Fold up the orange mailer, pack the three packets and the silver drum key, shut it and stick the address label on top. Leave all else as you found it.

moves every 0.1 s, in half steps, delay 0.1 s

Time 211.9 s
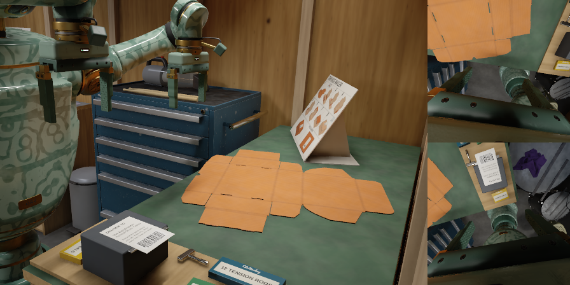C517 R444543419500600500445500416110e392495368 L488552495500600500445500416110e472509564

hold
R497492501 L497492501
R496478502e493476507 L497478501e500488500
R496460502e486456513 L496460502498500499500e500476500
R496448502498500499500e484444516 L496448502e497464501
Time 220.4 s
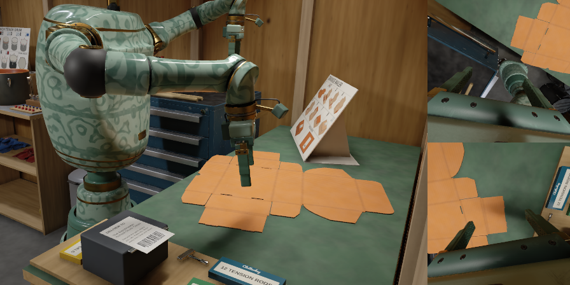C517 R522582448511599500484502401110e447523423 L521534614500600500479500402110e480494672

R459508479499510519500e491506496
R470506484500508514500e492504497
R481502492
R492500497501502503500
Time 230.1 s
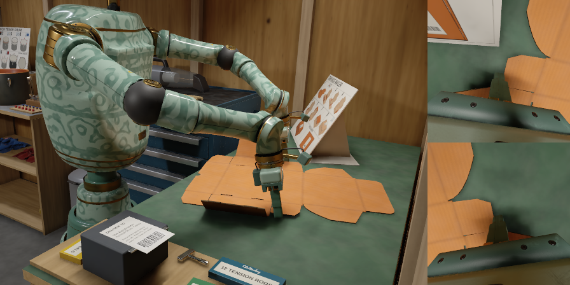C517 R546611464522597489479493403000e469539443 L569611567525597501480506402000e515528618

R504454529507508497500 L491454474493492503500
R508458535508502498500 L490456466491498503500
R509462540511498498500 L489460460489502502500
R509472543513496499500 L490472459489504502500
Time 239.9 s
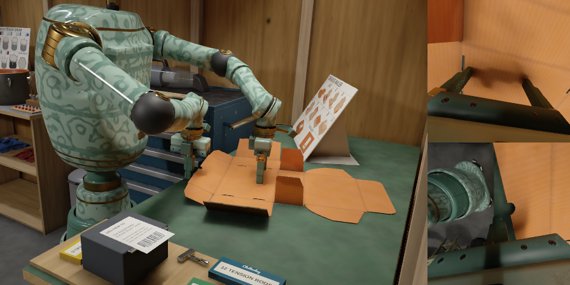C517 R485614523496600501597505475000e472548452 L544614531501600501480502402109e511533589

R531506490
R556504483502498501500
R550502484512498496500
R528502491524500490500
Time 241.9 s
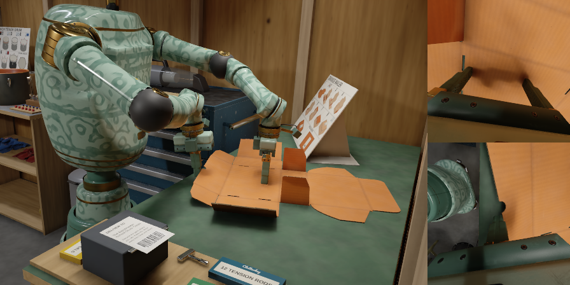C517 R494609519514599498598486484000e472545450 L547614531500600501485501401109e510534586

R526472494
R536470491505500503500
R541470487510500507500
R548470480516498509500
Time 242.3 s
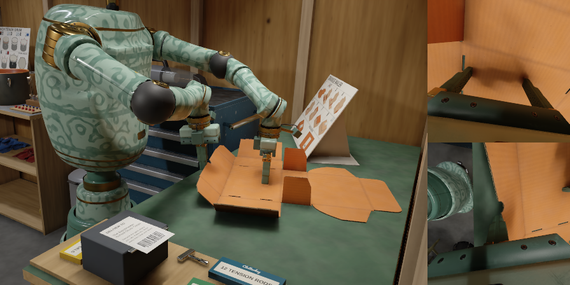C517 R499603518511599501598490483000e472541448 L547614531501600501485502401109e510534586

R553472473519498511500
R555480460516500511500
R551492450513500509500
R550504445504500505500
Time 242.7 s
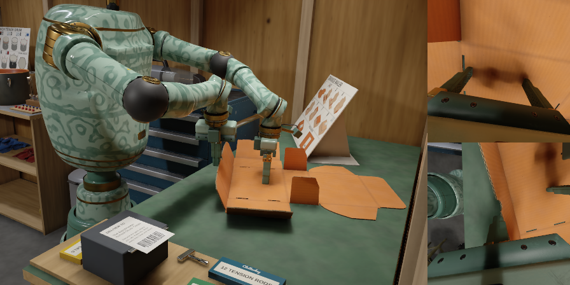C517 R509599511502599513599500484000e468539442 L548614530501600502484502401109e510534586

R552516443494500501500
R550526457490502500500
R544530472490502500500
R527526482
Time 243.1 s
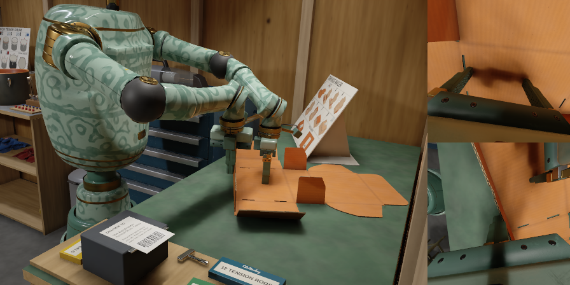C517 R518601503501600510599500485000e470539444 L548614530501600501483501401108e510534586

R513524482494502501500
hold
R504504498
hold
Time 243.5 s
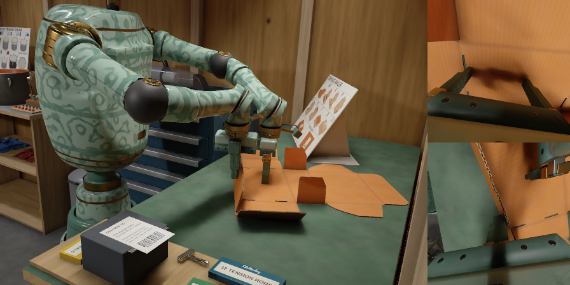C517 R520603501501600508599500484000e470540444 L548614530501600501484502401109e510534586

R503502499500500500500
R503496499502492501500 L497516501501500503500
R504490501504482501500
R506482502504478501500 L496518502503500502500
R507480500504480501500
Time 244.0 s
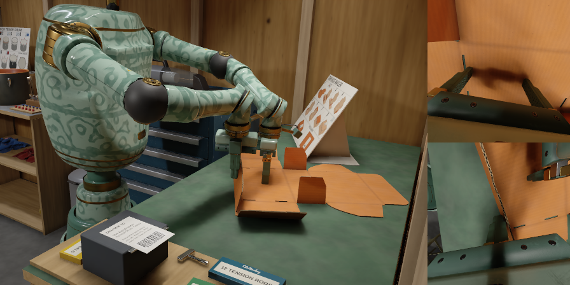C517 R520603501499600509600502493000e470540444 L548614530501600502484502401109e510534585

R514478497504488498500
R521484490501496496500
R529494483
R535508478497500498500
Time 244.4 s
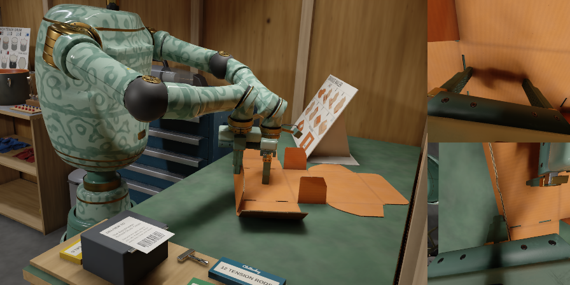C517 R522599500499599510600501500000e470539444 L548614530501600502484502401109e510534585

R536522476496500499500
R534528480494500498500
R522520486
R510510492
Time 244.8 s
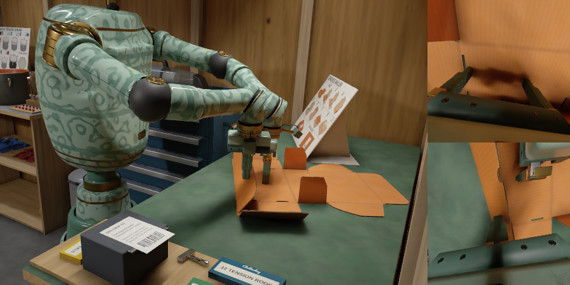C517 R529603497499600508600501500000e472540447 L548614530501600502484502401109e510534585

hold
hold
R490494493496500499500 L496516502
R473484493491498499500
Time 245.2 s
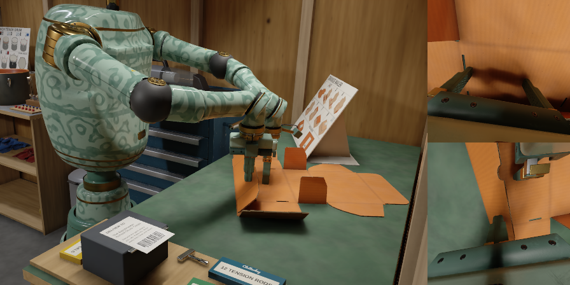C517 R529603496500600508600500500000e472540447 L548614530501600502484502401109e510534585

R452480496490498500500 L497514501501500503500
R437486496490498500500
R426496495494500501500 L497512501
R419506490 L497512501502502501500
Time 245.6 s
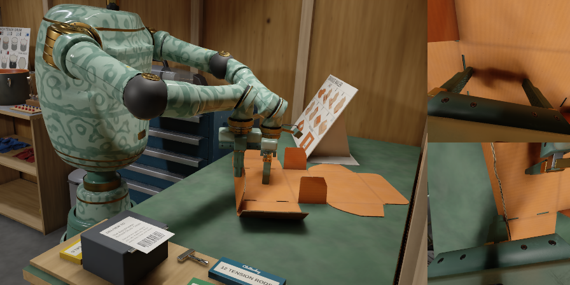C517 R518600495501600501600499502000e467537440 L548614530500600502484502401109e510534585

R416512491501506503500 L492512502500508500500
R418516492501512503500 L483512503500514500500
R429522487499514502500 L477512506501516503500
R437528478499514502500 L471510507501516503500
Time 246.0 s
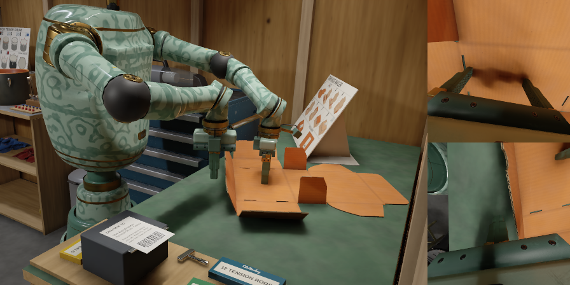C517 R501602493500600500600500496000e458538433 L547614530501600502479502402109e511534588

R451532473502516501500 L471510507501516503500
R459532474502516501500 L474510506501518503500
R465526480500514500500 L474510506501516503500
R470518487499514502500 L474510506501514503500
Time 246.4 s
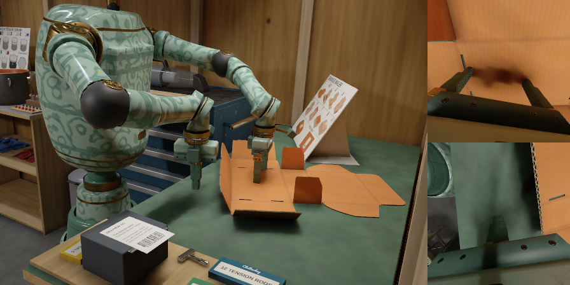C517 R491609487500600501599500485000e450540428 L542614531501600501468502405109e512533591

R480510494 L479510505501510503500
R492504497
R498502499500500500500
hold
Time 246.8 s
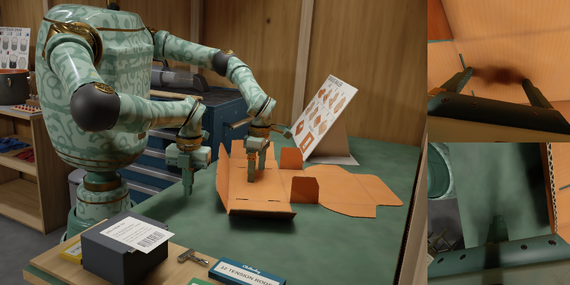C517 R488611486500600500598500480000e448541427 L540614532501600501463502407109e512533592

hold
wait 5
R508462510498494482517 L494502501
R518424520496486463534 L494496501501500503500
R528410527495482455500 L501494498501492503500
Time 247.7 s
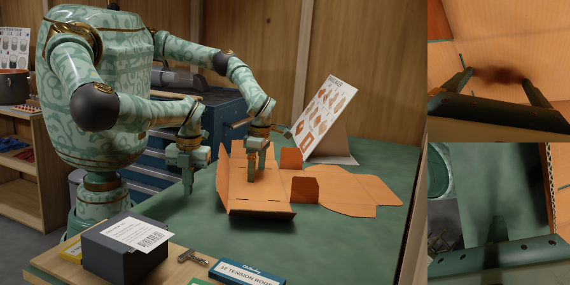C517 R489606487509600500598491483012e447538425 L540614532501600502463502407109e512533592

R538422529495482455512 L511492495499482502500
R563456529494484459500 L515494493499476502500
R581496527496486468500 L515494493499474502500
R575538518496490481500 L515494493498476499500
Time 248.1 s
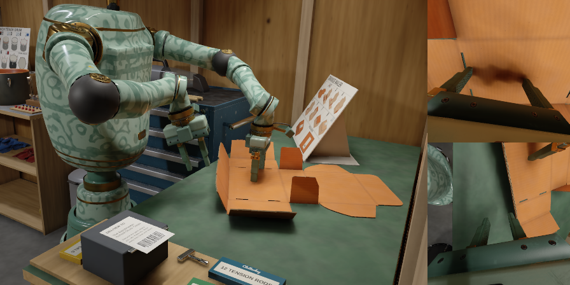C517 R502593494540592499592460496040e451538428 L542612531499600501478501402109e512533590

R553562508500496490460 L513494492498478499500
R526548501 L506496495498486499500
R508520498
L502500501500500500500
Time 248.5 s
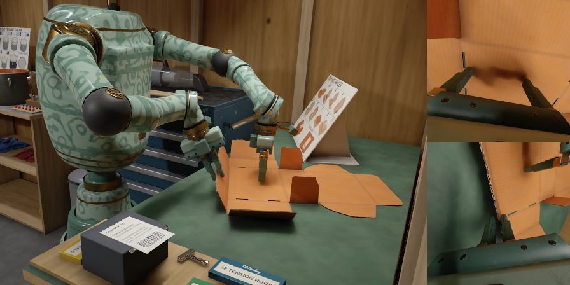C517 R509601495544590500590456498002e452543430 L544612529500600500488500401109e511532589

hold
hold
hold
hold
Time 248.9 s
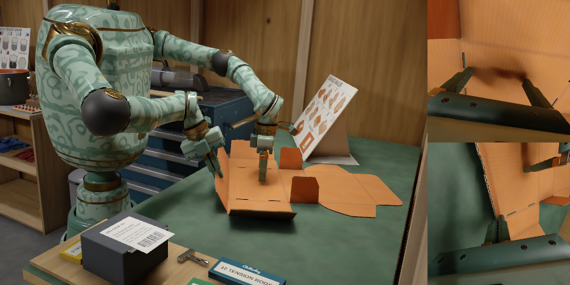C517 R509601495545589500589455498002e452544430 L544612530500600500488500401109e511533589

L500500500
hold
L501500498
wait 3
R485508507499504502500 L496500499500502500500
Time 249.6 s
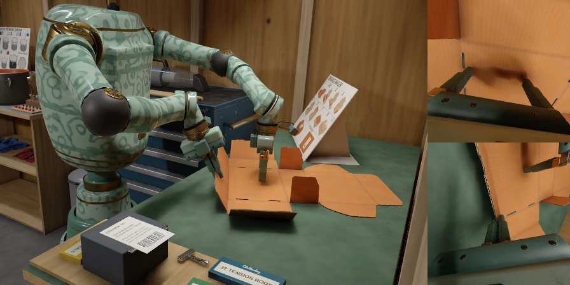C517 R509601495545589500589455498002e452544430 L544612529500600500488500401109e511533588

R473508515499510502500 L493500500500504500500
R464508521499514504500 L493498500500506500500
R462508523501514506500 L492498502500506500500
R464508521501512506500 L493500500500506500500
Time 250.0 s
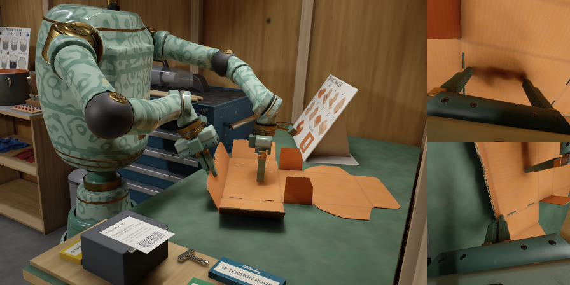C517 R504601498546589495588454489002e454546433 L543612529500600500485500401109e511532589

R465506519501512506529 L493502500500504500500
R474506513 L496512499
R485500507501502503516 L497522501e497508493
R478470504501500503500 L497518501
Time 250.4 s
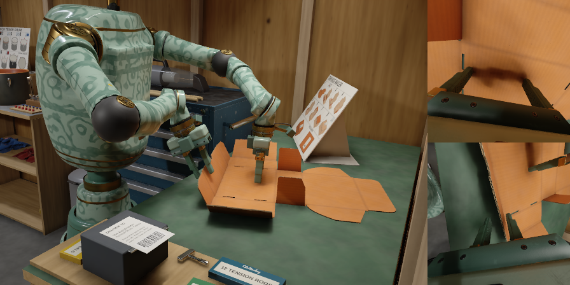C517 R499602501544590492588455484030e456548435 L542614529500600500483500401109e511533589

R464444499503500507470 L499512502
R446460477506500523500
R437496451506500541500
R453532438507500546500
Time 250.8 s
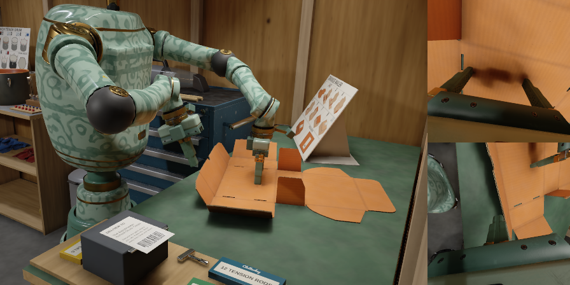C517 R488595496530595495594470483000e451541429 L542614529500600501483501401109e511533588

R481556440509500543500
R502570448508500537500
R512570455506500531500
R511544474502500518500
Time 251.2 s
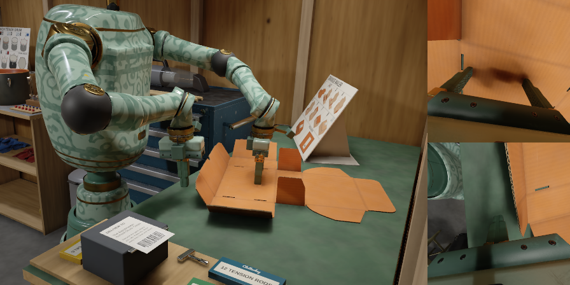C517 R487609485503600500598497483000e445542425 L542614529500600501483501401109e511533588

hold
R501500498500500500500
hold
hold
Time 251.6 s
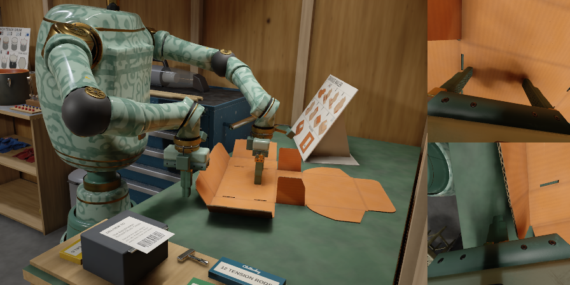C517 R487611483500600501598500483000e445543426 L542614529500600501483501401109e511533588

R521500488500498500500 L498514499499502502500
R543500474500494500500 L498516499502502501500
R559500468
R565500472
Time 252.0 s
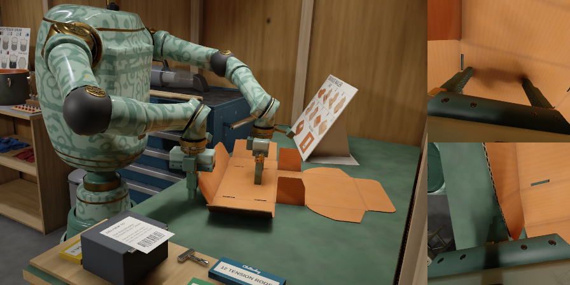C517 R494611479500600501599500485000e446542426 L542614529501600502483502401109e511533587

R579500484
R588500500
R587500526
R576498548
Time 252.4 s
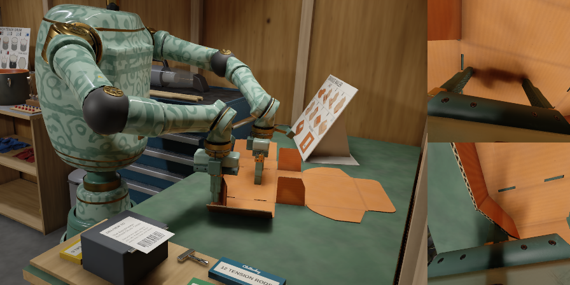C517 R511611480499600501599501485000e457543433 L542614529500600502483502402109e511533588

R553500568
R527500577
R502500574
R482500568
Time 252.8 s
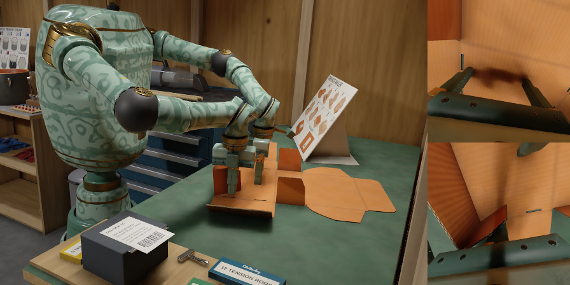C517 R518610495500600500599500485000e467545443 L542614529500600502483502402109e511533588

R470502554
R467502540
R478502521
hold
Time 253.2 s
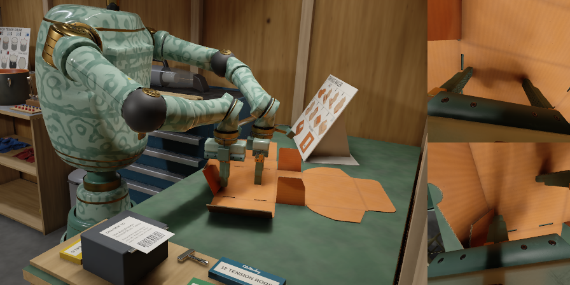C517 R512610503500600500599500485000e468546445 L542614529500600502483502402109e511533588

R500500500
hold
hold
hold
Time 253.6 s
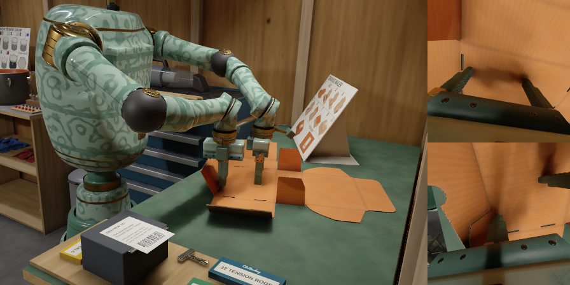C517 R511610504500600500599500485000e468546445 L542614529500600502483502402109e511533588

R524502480
R544502458
R542502439
R530500436500504500500 L500508500
